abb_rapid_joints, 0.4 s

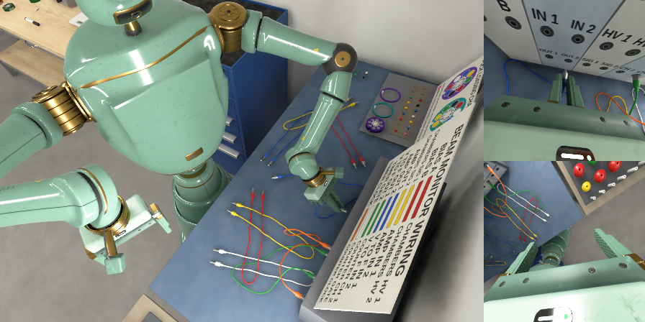R joints 120 48 -100 109 -109 115 -159, 419 -223 405, 0 0 -100, 0 -100 0, 110. L joints 79 43 -124 103 39 -76 -39, 496 290 68, 62 25 -74, 36 -93 -1, 10. Torso joints 428. Base. Camera 749 -115 993, -52 23 -82, 55 83 -11
T_ROB_R: MoveAbsJ [119.8,48.4,-100.3,108.6,-108.5,114.8,-158.8], vmax, fine, tool0;
T_ROB_R: g_MoveTo 110.0;
T_ROB_L: MoveAbsJ [79.4,42.9,-124.4,103.0,39.0,-76.0,-38.8], vmax, fine, tool0;
T_ROB_L: g_MoveTo 10.4;
Set_torso [428.0];
Set_base [0.0,0.0,0.0];

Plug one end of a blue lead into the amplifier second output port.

T_ROB_L: MoveAbsJ [79.8,42.5,-124.1,101.3,39.6,-74.7,-40.0], vmax, fine, tool0;
T_ROB_L: g_MoveTo 0.0;
